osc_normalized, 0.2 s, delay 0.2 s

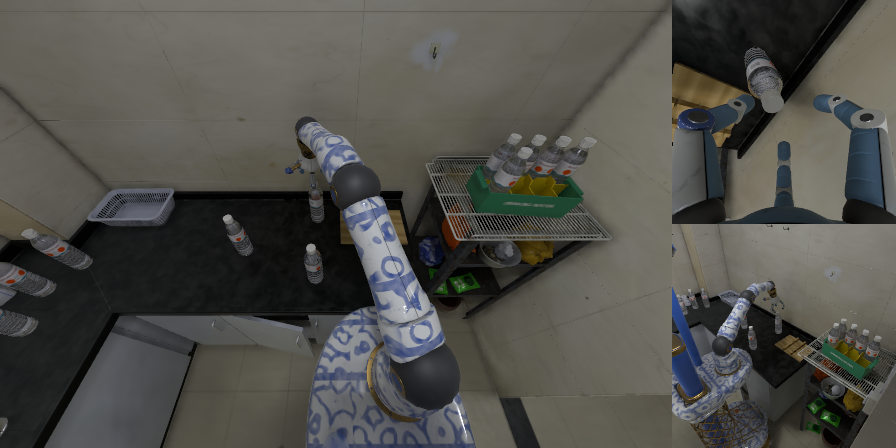R 720 243 270, 33 4 -94, 94 10 34, 75, tips 0 -46 147, 40 23 147, -39 23 147. Base. Head 0 52. Camera 16 151 850, 62 0 -78, 0 -100 0

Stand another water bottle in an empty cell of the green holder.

[0.000, 0.000, 0.000, 0.000, 0.000, 0.000, -0.06, 0.000, 0.000, 0.000, 0.000, 0.000, 0.000, 0.000, 0.000, 0.000, 0.000, 0.000, 0.000, 0.000, 0.000]
